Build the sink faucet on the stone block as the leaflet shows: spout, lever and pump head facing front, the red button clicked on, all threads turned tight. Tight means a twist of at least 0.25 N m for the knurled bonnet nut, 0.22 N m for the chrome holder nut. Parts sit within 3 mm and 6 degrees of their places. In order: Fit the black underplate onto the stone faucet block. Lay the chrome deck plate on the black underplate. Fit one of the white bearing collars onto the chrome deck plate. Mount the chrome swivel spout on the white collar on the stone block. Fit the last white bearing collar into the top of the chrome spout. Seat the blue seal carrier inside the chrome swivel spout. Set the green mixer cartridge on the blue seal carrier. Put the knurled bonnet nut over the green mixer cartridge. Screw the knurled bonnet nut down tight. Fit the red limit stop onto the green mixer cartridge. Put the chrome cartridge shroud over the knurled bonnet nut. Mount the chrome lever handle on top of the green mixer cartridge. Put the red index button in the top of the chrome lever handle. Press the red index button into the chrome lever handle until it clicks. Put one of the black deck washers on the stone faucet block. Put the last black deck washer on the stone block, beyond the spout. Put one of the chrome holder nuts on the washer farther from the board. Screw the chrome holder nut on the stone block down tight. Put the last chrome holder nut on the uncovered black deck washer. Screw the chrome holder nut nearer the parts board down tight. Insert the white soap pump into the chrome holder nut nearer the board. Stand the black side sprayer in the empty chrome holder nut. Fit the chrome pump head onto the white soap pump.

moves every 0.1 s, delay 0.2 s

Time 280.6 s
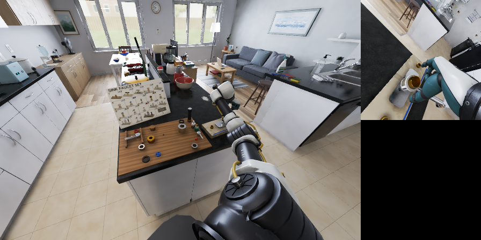C539 R582620428500600500585500553068t515492624i517603625m505546589r490540566l479539560e558588334 E458538

Rm500500495
hold
R499498497t500506502i500497501
R490498494500497500500t501516501i500488501
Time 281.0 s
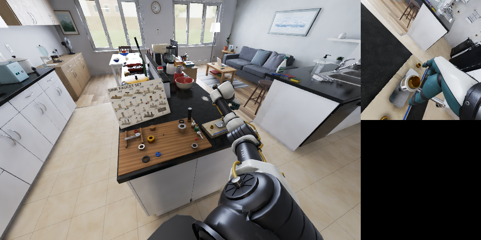C539 R582620428500600500585500553070t515488623i515604624m506544576r490540566l479539560e558588334 E458538

R478497490500492500500t500517498
R463497486501487501500t500512496i500489497
R453497482501484501500t500509491i500490489
R447498480500482501500t501510485i501488482
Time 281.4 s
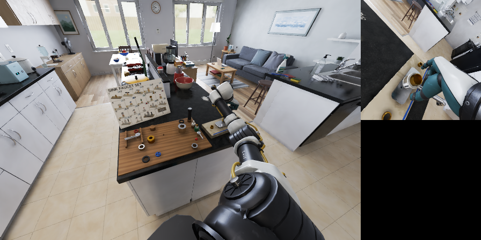C539 R578620427501600500582500557051t515502624i515593626m506544574r490540566l479539560e562589332 E458538

R444499479499480500500t501509488i501490485
R444499480499480500500t500505497i500498501l500500499
R444499480499480501500t499501497i499500499l501500500
R445498481499481501500t500503499i501496497
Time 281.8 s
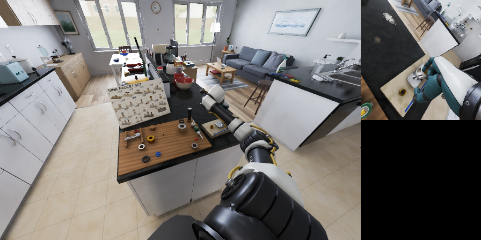C539 R558620420501600501566499575031t516515610i516578609m506544574r490540566l479539560e570590326 E458538

R444498480500481501500t500510496i502488491m500500497r500500497l500501498
R444498479500481501500t500500498i500501498m501500500r500500501l500501500
R446498478500480501500t500498499i499504501m500500501r500500501l500500501
R447500475499480500500i499506502l500500501
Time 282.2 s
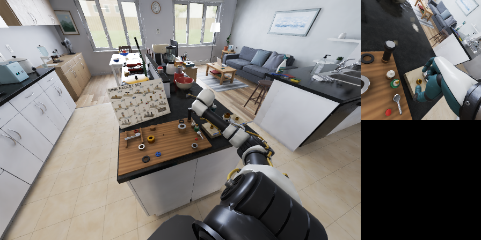C539 R535620412500600500544500590024t516519608i517573607m506544573r490540565l479539559e567597324 E458538

R450503472500481500500
R452509468500481500500
R454513466500481501500
R457516465499482501500
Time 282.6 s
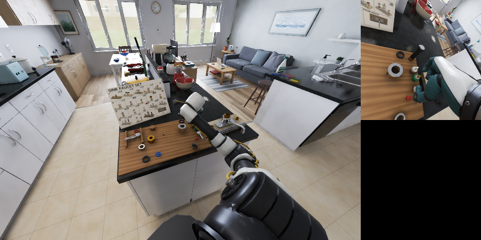C539 R514621402500600500518500598027t516517607i516576608m506544574r490540566l478539559e556608322 E458538

R458517465499482500500
R458518465500482500500
R457518464500482500500
R457519464500482500500
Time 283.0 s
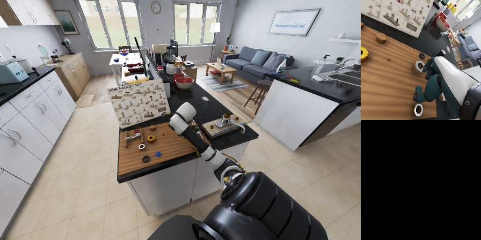C539 R497627389500600500492500600028t516517607i516576608m506544574r490540566l478540559e545621313 E458538

R458518464500482500500
R459518465500483500500
R461517467499484501500
R468514472499486501500
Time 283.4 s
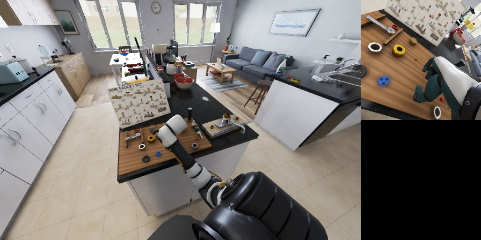C539 R480635375500600500467500594028t516517607i516576608m506544574r490540566l478540559e528631299 E458538

R476510479500489500500
R486505488500494500500
hold
hold
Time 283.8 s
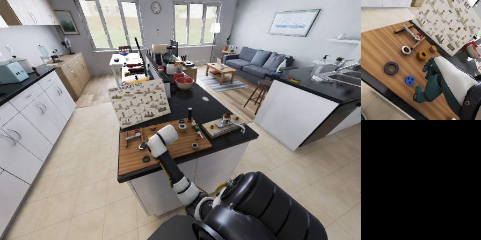C538 R467641364500600500449500586028t516517607i516576608m506544574r490540566l478540559e516635287 E458538

hold
hold
hold
R500499499
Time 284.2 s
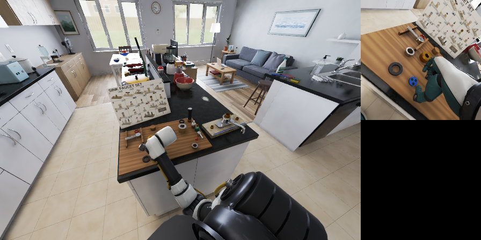C539 R465642363500600499447500585028t516517607i516576608m506544574r490540566l478540559e514635285 E458538

hold
hold
hold
R499508500
R499517500501500499500
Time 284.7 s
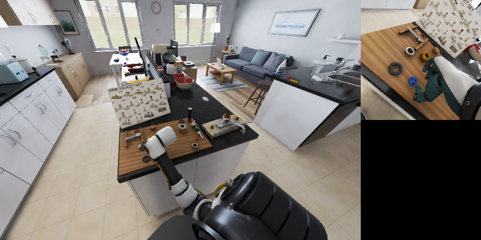C539 R465642363500600499447500585028t516517607i516576608m506544574r490540566l478540559e514635285 E458538

R499522499
R499519499
R500515499
R500511499
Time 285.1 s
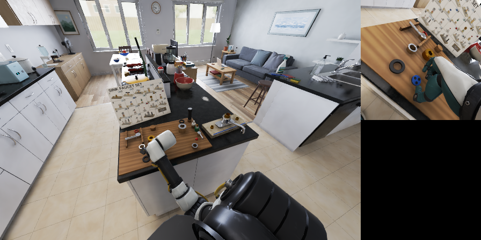C539 R465650363500600500447500585028t516517607i516576608m506544574r490540566l478540559e516636282 E458538

R500506499
hold
hold
hold
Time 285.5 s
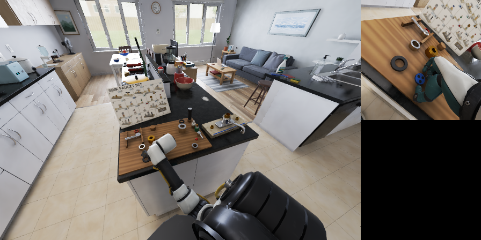C539 R465654363500600500447500585028t516517607i516576608m506544574r490540566l478540559e517636281 E458538

Rt501506500i501495500
hold
Ri501495500
Ri500495500
Ri500495500
Rt499497500i500495500
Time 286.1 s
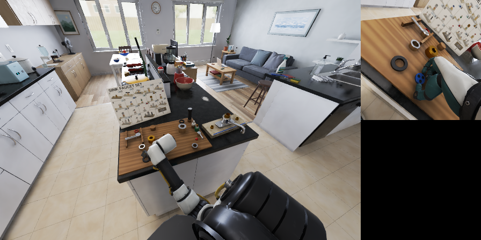C539 R465654363500600500447500585020t517523607i517572608m506544574r490540566l478540559e517636281 E458538

Rt499495499i500495500
Rt500501499i500499499r500500499
Rt501506499i501497499m500500497r500500497l501500498
hold
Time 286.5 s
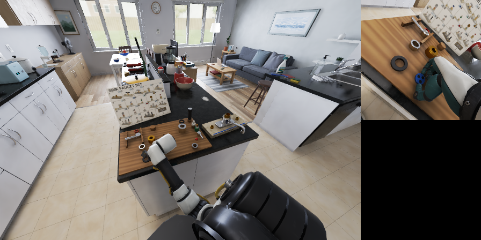C539 R465654363500600500447500585019t516521607i517566608m506544574r490540566l478540559e517636281 E458538

Rm500500497r500500497l501500497
Rt500504499i500496498m500500497r500500497
Rm500500497l500500498
Rm500500497r500500497l500500498
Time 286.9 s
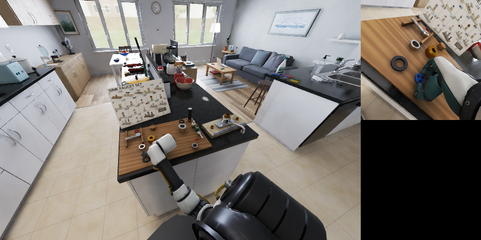C539 R465654363500600500447500585016t517524606i518566608m506544571r490540563l479540557e517636281 E458538

Ri501495499m500500497l500500498
hold
Rm500500497r500501498l500501498
R501493501
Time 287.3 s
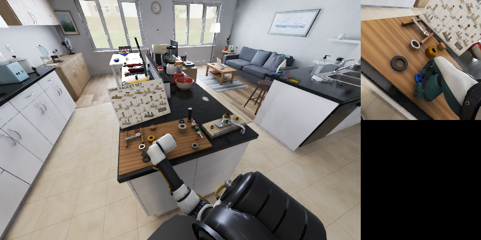C539 R465653363500600500447500585015t517525607i517567608m506544568r490540560l479540554e517636281 E458538

R505481504500502500500
R514472512500506500500i501495498m500501499r500501499l500501499
R527471523500511500500
R536473531500514500500
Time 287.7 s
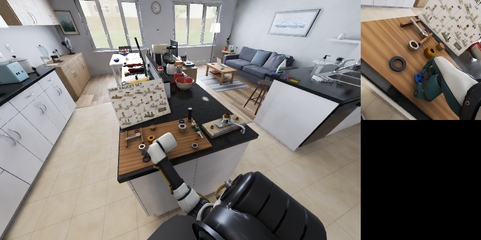C539 R466651364500600500448500585015t517525607i517567608m506544565r490541558l478541553e518636283 E458538

R541473535500516500500
R541473535500516500500
R541473535500516500500
R540473534501516500500
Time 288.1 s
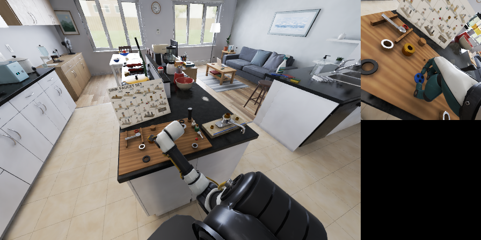C539 R479640375500600500464500593015t517525607i518567608m506545564r490542558l478541552e530632298 E458538

R540474534501517500500
R541475535500517500500
R542478536500517499500
R543483535500517499500
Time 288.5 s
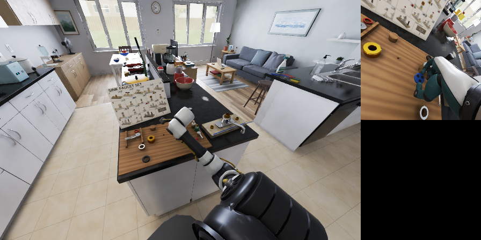C539 R496630390500600500486500599015t517525607i518567608m506545564r490542558l478541552e546621313 E458538

R546490533501517500500
R550495529501517500500
R553498524501518500500
R556498520501518499500
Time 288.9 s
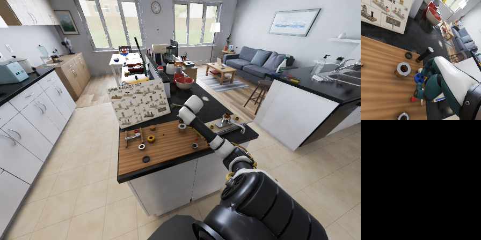C539 R514623404500600500511500599015t517525607i518567608m506545564r490542558l478541552e558608322 E458538

R556498517500518499500
R556497516500518500500
R556498516501518500500
R556498517501517499500
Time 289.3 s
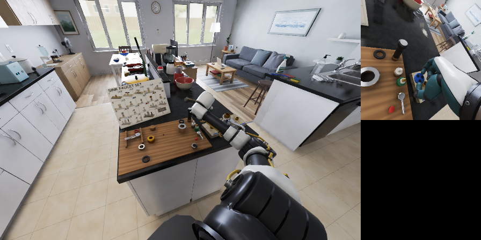C539 R536623414500600500535500594015t517525607i518567608m506545564r490542558l478541552e570595324 E458538

R556498516500517499500
R556498516500518500500
R555497516501518500500
R547498514501515499500
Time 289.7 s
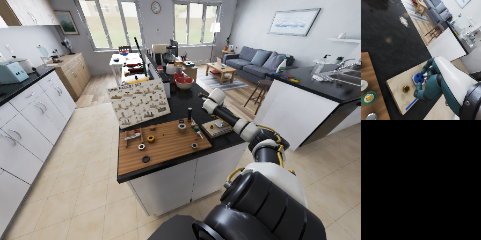C539 R559623421500600500557500582015t517525607i518567608m506545564r490542558l478541552e576586325 E458538

R536499509500511499500
R522500505500507499500
R509499501
hold
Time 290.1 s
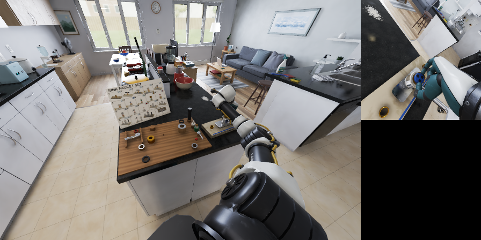C539 R579623427499600500573500568015t517525607i518567608m506545564r490542558l478541552e569587329 E458538

hold
hold
hold
hold
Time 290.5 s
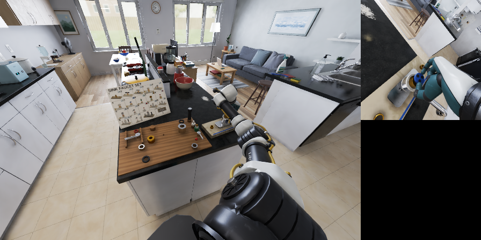C539 R582623428500600500575500566015t517525607i518567608m506545564r490542558l478541552e567587330 E458538

R499498497
hold
hold
hold
R500500496500503500500
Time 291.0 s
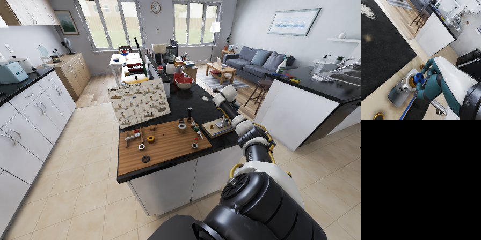C539 R582623428500600500575500566015t517525607i518567608m506545564r490542558l478541552e568587329 E458538

R501501495500505500500
R501504495500505500500
R501505496500503500500
R500505497
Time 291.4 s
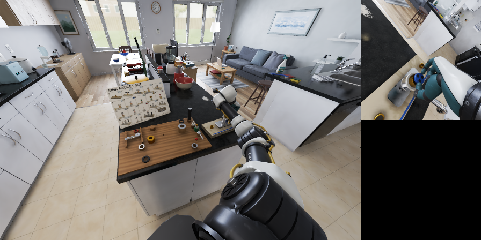C539 R582624427500600500578500563015t517525607i518567608m506545564r490542558l478541552e567588330 E458538

R500504498
hold
hold
Rt498502499r500501500
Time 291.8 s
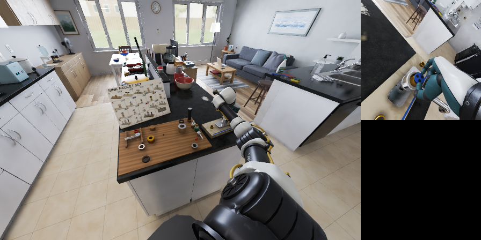C539 R582627427500600500579500561015t517525607i518567608m506545564r490542558l478541552e567589329 E458538

hold
hold
Rt500501499i500497499
Rt501500500i500500501r500499500
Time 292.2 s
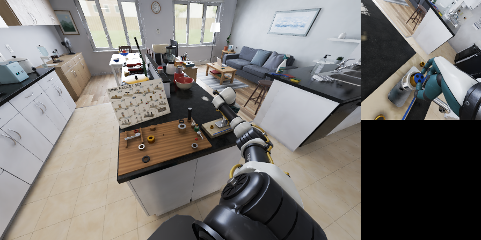C539 R582627427500600500579500561015t516525607i518567608m506545564r490542558l478541552e567589330 E458538

Rt501498500i500502500
Rt500495501i500505500
Rt499494500i499508500m500499502r500500502l500500501
R499499498i498508500m500499505r500500502l501498503
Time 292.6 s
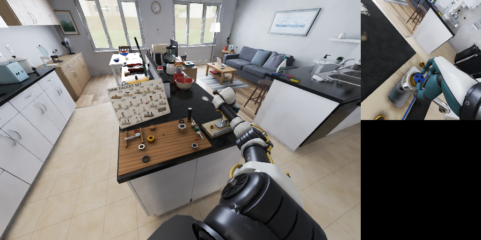C539 R583627427500600500579500561017t517524607i518567608m506545564r490541558l478541552e567589330 E458538

Rt500498499i499503500m500500506r500499506l500499502
Rt500501499m500500506l501498504
R499495497m500500505r500499504l501498503
R500490497i500499500l501498503
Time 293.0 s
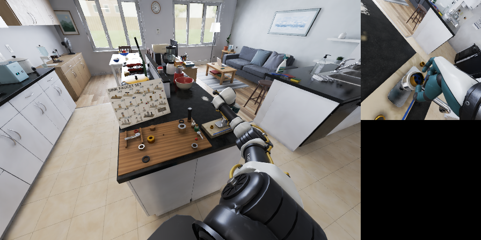C539 R582627427500600500579500561025t516519607i516575608m506544569r490541562l478540554e566589329 E458538

R500489498m500500502r500500502l500500502
R500492498
hold
Rl500500501
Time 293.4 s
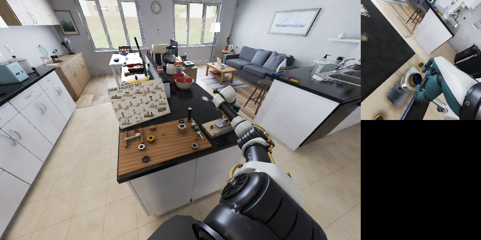C539 R582625427500600500579500561023t516520606i516574608m506544574r491540565l479538558e567588330 E458538

Rl500500501
R499498498
Rt501498503i500503505m500500504
Rt502490513i501513514m499502521
Rt500479517i503524516m499522542
Rt498472513i504526510m500555545
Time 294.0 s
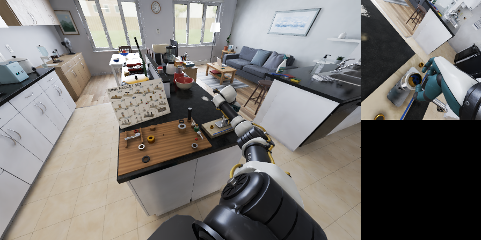C539 R582624427500600500579500561025t517519608i516576611m506544576r490540566l479539559e567588330 E458538

Rt499477504i506518502m501553529
Rt499489499i505505500m501540508
Rt499496499i503501500m501518500
hold
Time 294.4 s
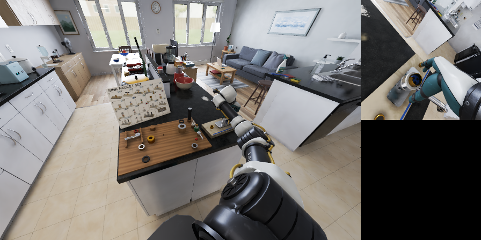C539 R582624427500600500579500561094t516490624i522605624m506594626r490540566l479539559e567588330 E458538

hold
hold
R495488497500501500500t500511501i500489501m500489500
R488479495i500488501m500488500
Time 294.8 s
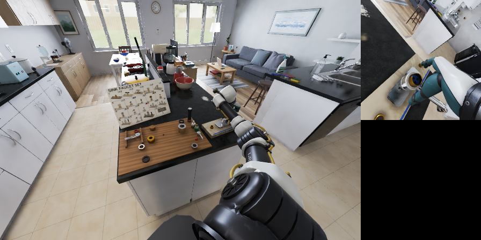C539 R582624427500600500579500561096t515488623i523605625m506606625r490540566l479539559e567588330 E458538

R473478492500502500500t500514501i500488500m500489500
R459484488t500512500i500490500m500488500
R450491487500502500500t500512500i500489500m500488500
R448495487500503500500t500511500i500489500m500488500
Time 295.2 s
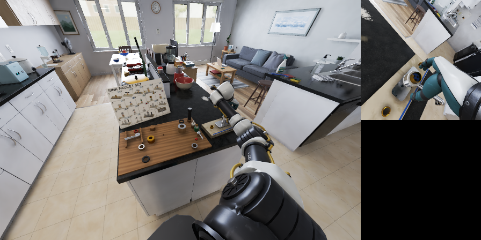C539 R575618425500600500580500560076t515501625i523591626m506594625r490540566l479539559e567588330 E458538

R446500487499503500500t500504500i500497500m500495500
R447504487499503500500t500503500i500497500m500496500
R449512488499503500500t500502500
R452520488500503500500t500509499i500494499m500495499r500500498l500501498
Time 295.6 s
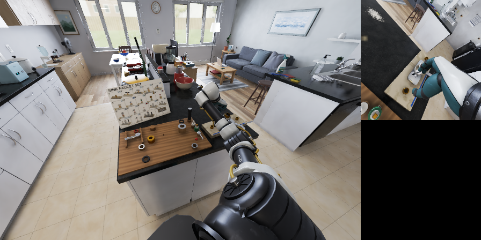C539 R554617420500600500582500557054t515512625i523581626m506582626r490540566l479539559e556595331 E458538

R456524489t500503500i500498500m500498500r499500500l501500500
R459523489500502501500t500499500i501500500m500500499l500500501
R467518491m500502500
R477513493500501500500i500501500m500501500r500500501
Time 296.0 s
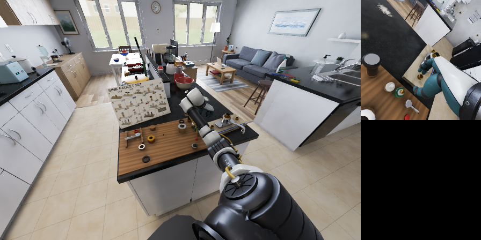C539 R536626416500600500584500554045t515518624i523578625m506578625r490540565l479539559e540605330 E458538

R488506496
hold
hold
hold
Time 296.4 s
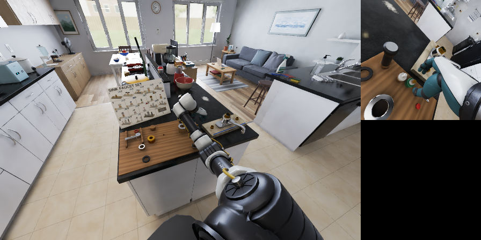C539 R527631414500600500585500553050t515514624i524579625m506579625r490540566l478539560e531609328 E458538

hold
hold
R501498499
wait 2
R500498498
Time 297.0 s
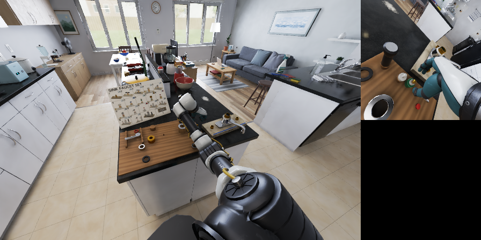C539 R527631414500600500585500553050t515514624i523579625m506579625r490540566l478539560e531609328 E458538

hold
hold
R500510498
R499522498
R499530498
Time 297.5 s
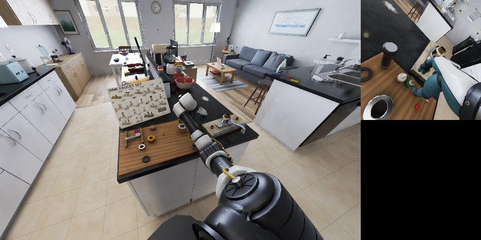C539 R528632414500600500585500553050t515514624i523579625m506579625r490540566l478539560e532609328 E458538

R500528498
R500521498
R500514498
R500506499
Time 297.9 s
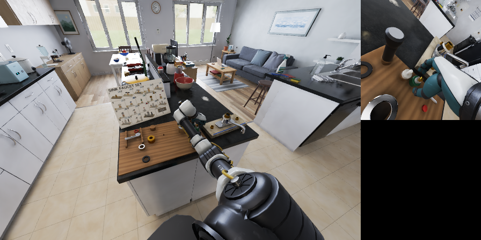C539 R528643414500600500585500553050t515514624i523579625m506579625r490540566l478539560e531612326 E458538

hold
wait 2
Rt500505500i500495500m500495500
hold
Rt500505500i500495500m500495500
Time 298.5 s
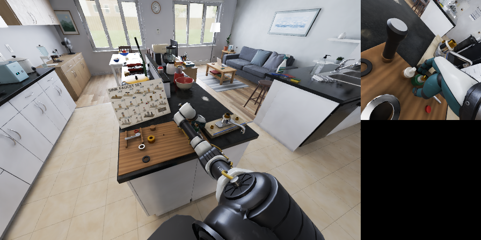C539 R528646414500600500585500553050t515514624i523579625m506579625r490540566l478539560e531613325 E458538

Rt500504500i500495500m500495500
Rt500504500i500495500m500495500
Rt500504500i500495500m500495500
Rt500504500i500495500m500495500
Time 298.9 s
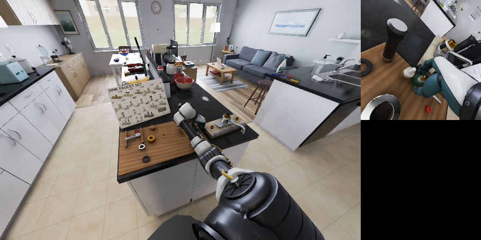C539 R528646414500600500585500553038t515520624i523573626m506573625r490540566l478539560e531613325 E458538

Rt500504500i500495500m500495500
Rt500505500i500495500m500495500
Rt500502500i500499500m500499500
Rt500510498i500496499m500497499r500500498l501500499
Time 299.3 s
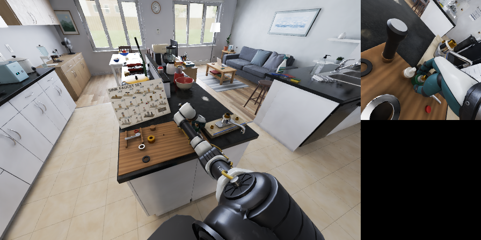C539 R528646414500600500585500553028t515523625i524567626m506567625r490540566l478539560e531613325 E458538

Rt501518495i499492497m500493497r500500497l501500497
Rt502522493i499489496m500490496
Rr500500497l501500497
Rt502522494i498488497m499489496r500500497l501501497
